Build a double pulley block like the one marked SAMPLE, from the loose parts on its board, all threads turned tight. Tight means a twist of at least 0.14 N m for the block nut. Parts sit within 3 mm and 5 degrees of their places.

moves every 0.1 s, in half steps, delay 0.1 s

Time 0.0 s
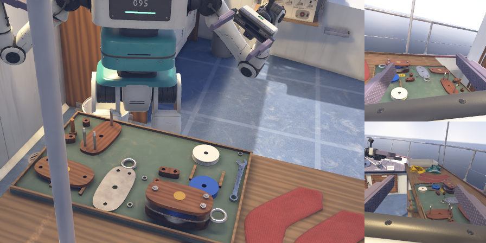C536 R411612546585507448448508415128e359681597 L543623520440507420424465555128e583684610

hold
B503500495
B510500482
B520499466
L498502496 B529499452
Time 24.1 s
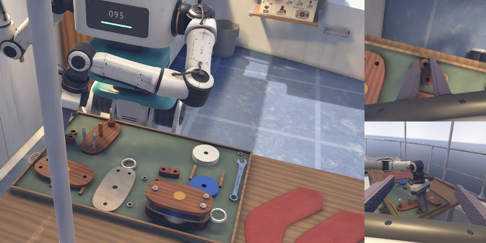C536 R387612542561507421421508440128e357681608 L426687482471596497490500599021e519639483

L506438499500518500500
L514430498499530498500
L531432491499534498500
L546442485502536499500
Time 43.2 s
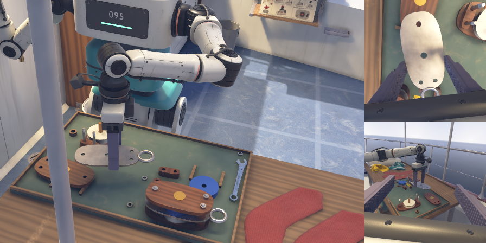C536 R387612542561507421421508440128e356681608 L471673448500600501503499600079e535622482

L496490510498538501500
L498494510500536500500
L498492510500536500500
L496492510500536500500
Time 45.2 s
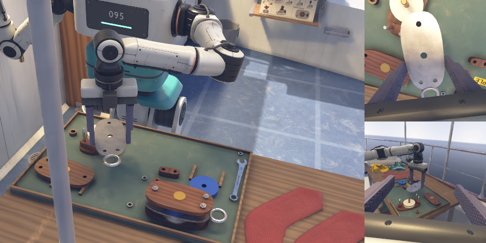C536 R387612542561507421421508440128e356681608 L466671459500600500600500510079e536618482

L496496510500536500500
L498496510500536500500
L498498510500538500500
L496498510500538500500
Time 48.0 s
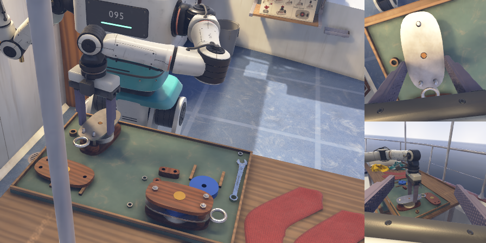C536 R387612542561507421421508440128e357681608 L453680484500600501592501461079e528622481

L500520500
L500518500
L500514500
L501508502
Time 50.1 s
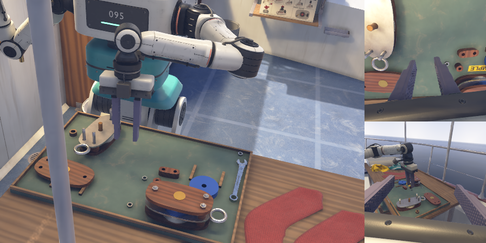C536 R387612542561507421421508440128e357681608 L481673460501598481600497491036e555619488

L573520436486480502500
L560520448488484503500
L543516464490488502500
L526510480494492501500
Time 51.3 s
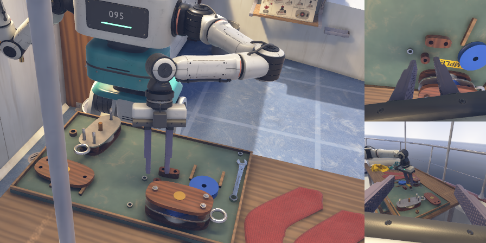C536 R387612542561507421421508440128e357681608 L498684444503596471600500508036e565625493

L500540489
L501526491
L500512496
hold
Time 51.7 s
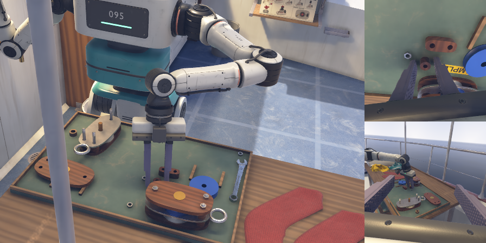C536 R387612542561507421421508440128e357681608 L498691442503596471600500507036e565627493

hold
L500500500500500500477
hold
hold
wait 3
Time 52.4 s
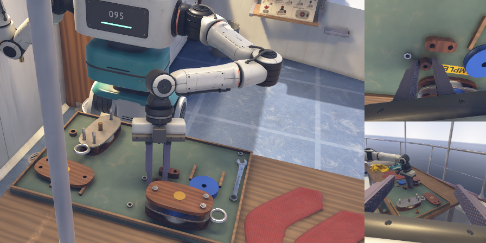C536 R387612542561507421421508440128e357681608 L498691442503596471600500507021e565627493

hold
hold
L498482505500504500490
L492464512501510502500
L480462530503520501500
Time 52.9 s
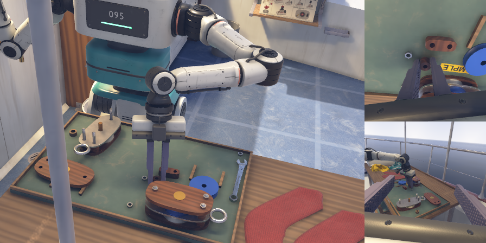C536 R387612542561507421421508440128e357681608 L497687443501596471600500504021e565626493

L469470550504528498500
L464476559504532498500
L462478560506534498500
L461480560504536498500
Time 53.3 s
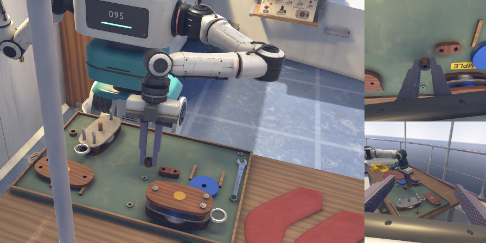C536 R387612542561507421421508440128e357681608 L490681455495596474598499480021e565623493

L461482562504534500500
L461484562503534501500e490484496
L461484562503534501500e489486494
L461484562502534499500
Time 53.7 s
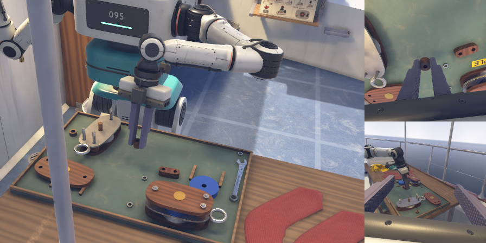C536 R387612542561507421421508440128e356681608 L481677469489597477589500455021e563621491

L459486563501534502500
L459486563501534502500
L461486562501534502500
L461486562499534503500
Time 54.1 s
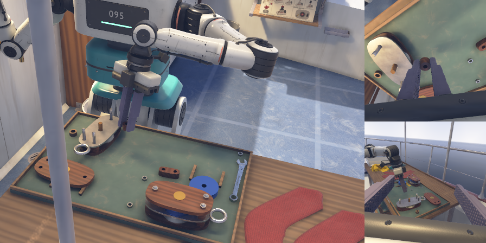C536 R387612542561507421421508440128e357681608 L472674483483597481574500433021e558620489

L461486562499536503500
L461486562499534503500
L462488560497532503500
L468490548497526503500
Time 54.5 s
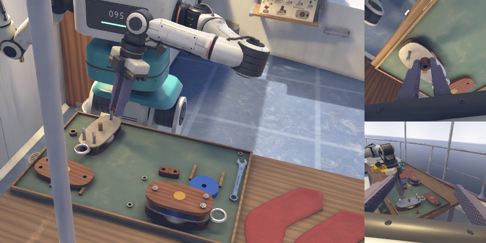C536 R387612542561507421421508440128e357681608 L463671497476596484554500416021e551618486

L478492535499520503500
L488496518500510500500
hold
L500500500
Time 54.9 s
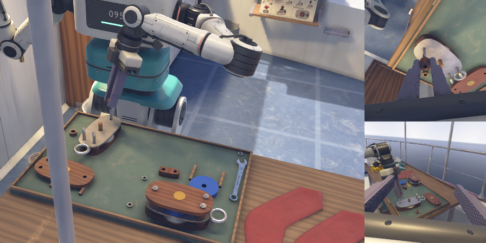C536 R387612542561507421421508440128e357681608 L460670502474596486546499411021e547617485

hold
L500502500
L500508500
L503516501
L503516501e507502501
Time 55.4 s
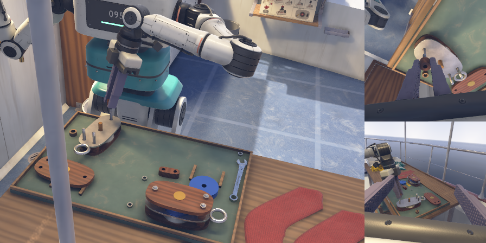C536 R387612542561507421421508440128e357681608 L460672502474596486546499411021e547618485

L500512500
L499510498
L500512500
L500514500
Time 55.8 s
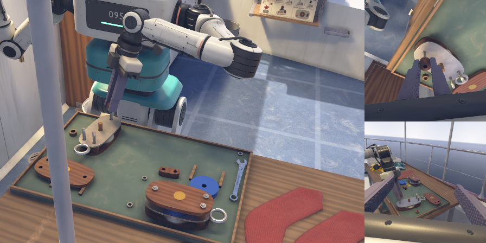C536 R387612542561507421421508440128e356681608 L460674502474596486546499411021e548619485

L500516500
L500518500
L500520500
L500520500
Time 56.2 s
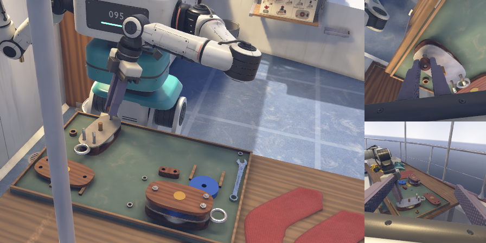C536 R387612542561507421421508440128e356681608 L460678502474596486546499411021e548621485

L500520500
L500520500
L500518500
hold
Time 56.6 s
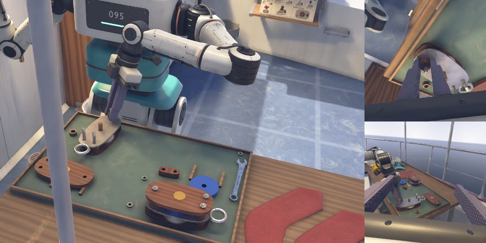C536 R387612542561507421421508440128e356681608 L460683502474596486546499411021e548624485

L500502500
hold
hold
L500502500500500500513
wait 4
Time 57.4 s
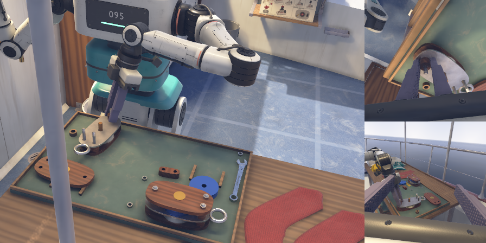C536 R387612542561507421421508440128e356681608 L460683502474595486546499411033e548624485

hold
L501490502
L501472502
L505454496500498500536
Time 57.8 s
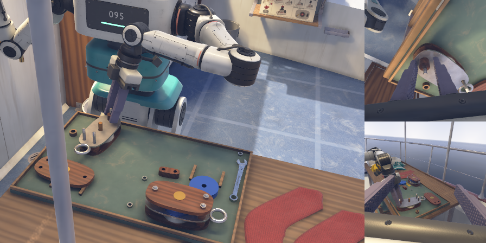C536 R387612542561507421421508440128e356681608 L460681502474596486546499411034e548622485

L513442486502492499500
L529452470502482499500
L547478452501472497500
L558498443501468497500
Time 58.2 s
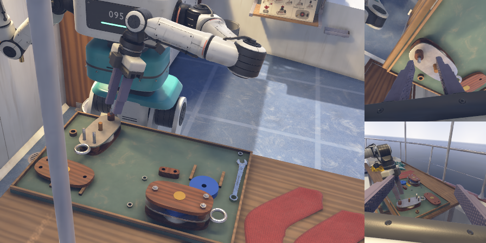C536 R387612542561507421421508440128e356681608 L465671497476596484555500416067e554618487

L561506439502466499500
L561508439502466499500
L563510438501466497500e549500529
L561512439499466498500
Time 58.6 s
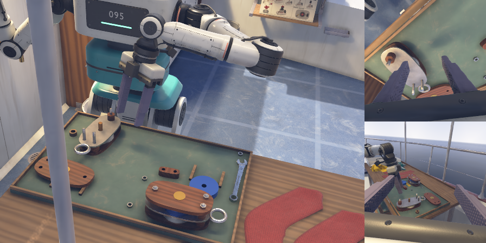C536 R387612542561507421421508440128e357681608 L479672484482596480574501433070e567620494

L561512439497466499500
L562512441497466499500
L562512441498466501500
L560514442498466501500
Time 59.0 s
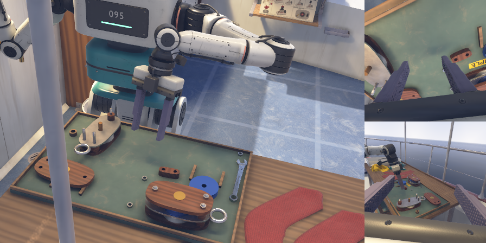C536 R387612542561507421421508440128e357681608 L493675470488596475589500455070e575622500

L558514443498466501500
L549510451497472499500
L536508463497480499500
L521504478498488501500
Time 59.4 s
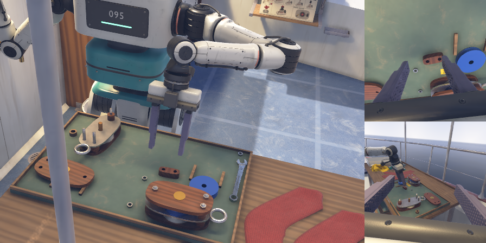C536 R387612542561507421421508440128e357681608 L505677459493596472597500477070e579623504

L509502492498494501500
hold
hold
hold
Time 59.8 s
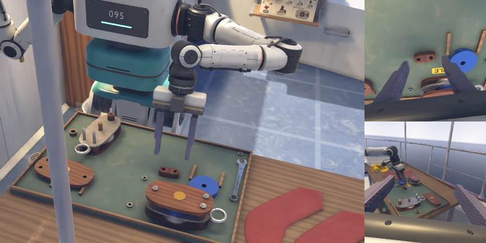C536 R387612542561507421421508440128e357681608 L507678457494596471598500481070e580623504

hold
L497518493
L495538487
L496548484
L496546484
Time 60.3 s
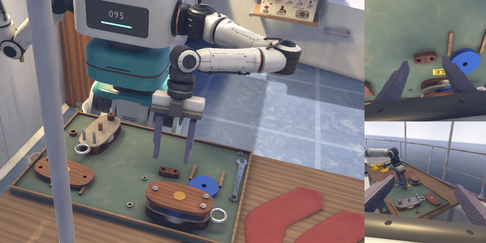C536 R387612542561507421421508440128e357681608 L506683455494596471598500481070e578626503

L497538488
L499526494
L498512496
hold
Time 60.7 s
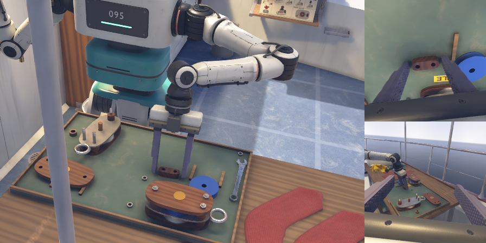C536 R387612542561507421421508440128e357681608 L505691452494596471598500481070e578628503

L500500500
L501500502500500500477
hold
L500500500
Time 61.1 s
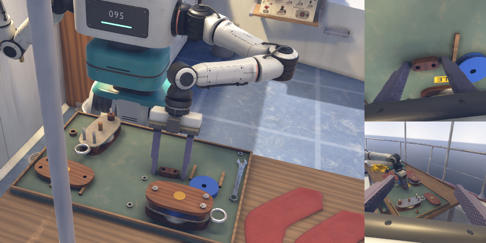C536 R387612542561507421421508440128e357681608 L505691453494596471598500481070e578628503

hold
hold
hold
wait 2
L496480502
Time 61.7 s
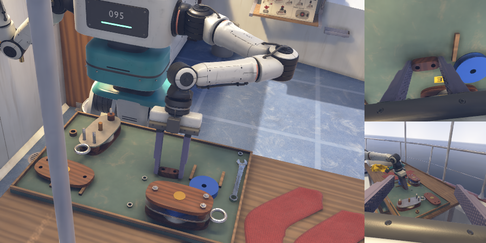C536 R387612542561507421421508440128e357681608 L505691452494596471598500481055e578628503

L489458505500502500500
L462448514500506500500e478478479
L434448524500508500500e457472466
L416456532500510500500
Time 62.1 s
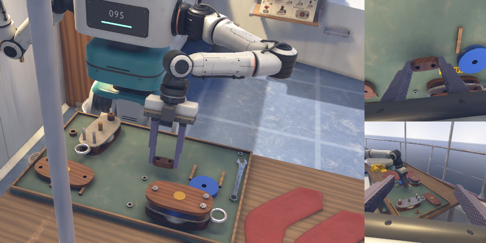C536 R387612542561507421421508440128e357681608 L497680455493595471597500477055e573623498

L406464536500510500500
L401470538500510500500
L399476539500510500500
L399480539501510502500
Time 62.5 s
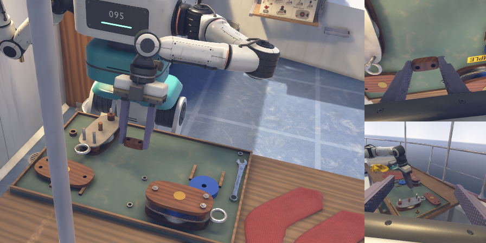C536 R387612542561507421421508440128e357681608 L476673464492596472595499470055e555620488

L400482536501510502500
L406486536501508502500
L416488532500508500500
L436492523
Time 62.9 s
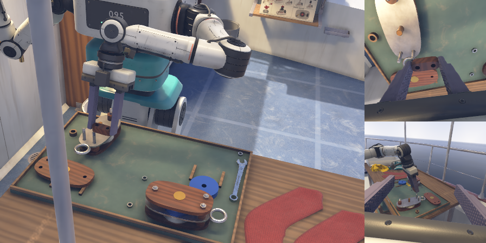C536 R387612542561507421421508440128e357681608 L455670471490596473593499464055e535617482

L457496516499504503500
L479498507
L494498502
hold
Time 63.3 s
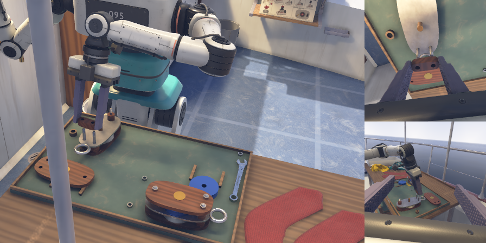C536 R387612542561507421421508440128e357681608 L449669474488595472593500462055e530616482

L500500500
L500502500
L503508501
L503514501
L503516501
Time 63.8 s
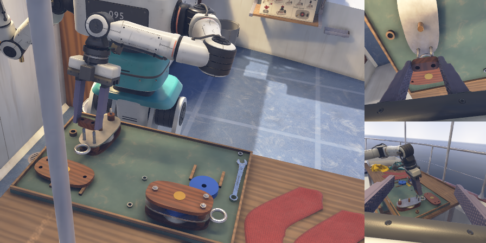C536 R387612542561507421421508440128e357681608 L449671474488595472593500462055e531617482

L502514499
L500512500
L500512500
L500514500
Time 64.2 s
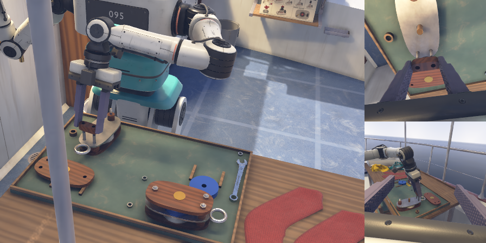C536 R387612542561507421421508440128e357681608 L449674474488595473593500462055e531619482

L500518500
L500518500
L500518500
L500520500
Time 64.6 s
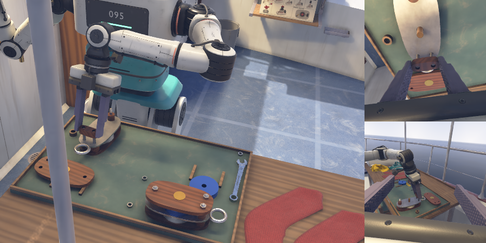C536 R387612542561507421421508440128e357681608 L449677474488595473593500462055e531621481

L500520500
L500520500
L500518500
hold
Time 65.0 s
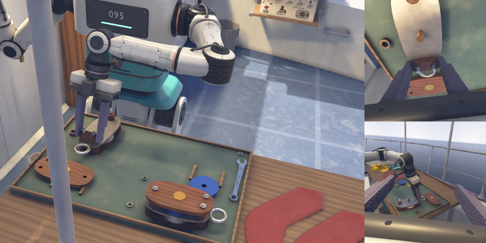C536 R387612542561507421421508440128e357681608 L449682474488595473593500462055e531623481

hold
L500502500502500499513
hold
hold
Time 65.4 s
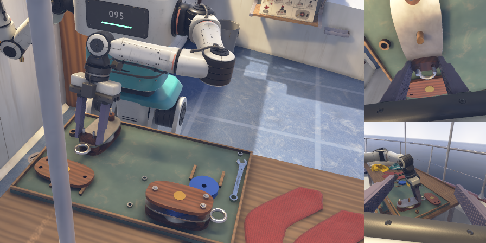C536 R387612542561507421421508440128e357681608 L449682474489596473593500462055e531623481

hold
hold
hold
L500496500
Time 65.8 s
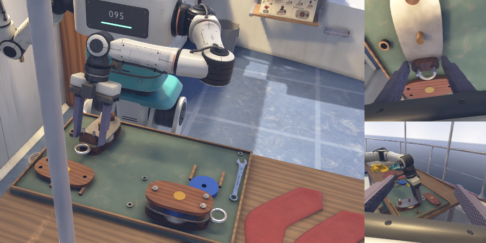C536 R387612542561507421421508440128e357681608 L449683474489596473593500462068e531623481

L500480500
L502462499500500500522
L513448495500498500500
L532444489500496500500
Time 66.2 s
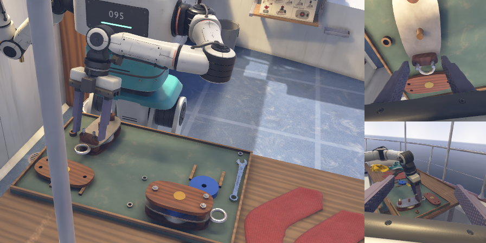C536 R387612542561507421421508440128e357681608 L450675473489596473593500463068e532619482

L560462477500494500500
L584488467500492500500
L594502464500490500500
L595506464499490498500
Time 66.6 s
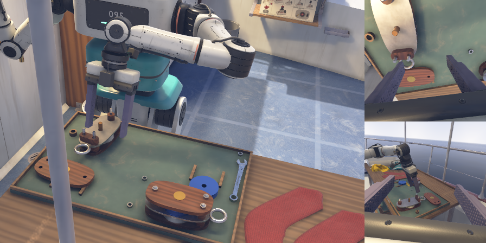C536 R387612542561507421421508440128e357681608 L467671467490596472595501468090e548618485

L595508464499490498500e581502533
L595508464502490499500
L595508464502490499500
L594510464499490498500
